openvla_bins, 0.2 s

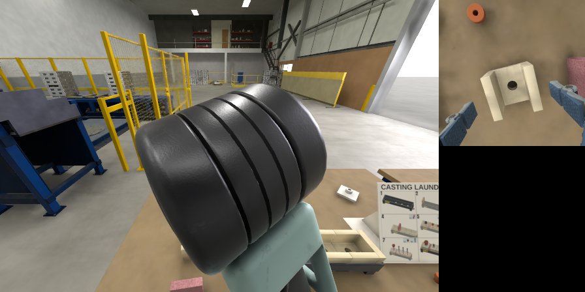R -100 322 563, 0 89 46, 18 45 -87, 120. Base. Camera 652, 0 -89 -46

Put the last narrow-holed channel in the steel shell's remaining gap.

127 131 129 129 129 128 221 128 128 128
